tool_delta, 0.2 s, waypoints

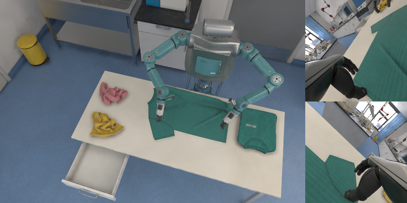R 11 1756 931, 0 100 0, -30 0 -96, 60, tips 15 10 124, 21 84 125, 4 84 126. L 500 1756 863, 0 100 1, 69 -1 72, 53, tips 15 -13 124, 21 -80 125, 4 -80 125. Base. Camera 2678, -3 85 52, 100 3 0

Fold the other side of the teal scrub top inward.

R506559524500500500501t500499500i500500500m500499500 L475469525500500481486t500494500i500504500m500503500 B501500500
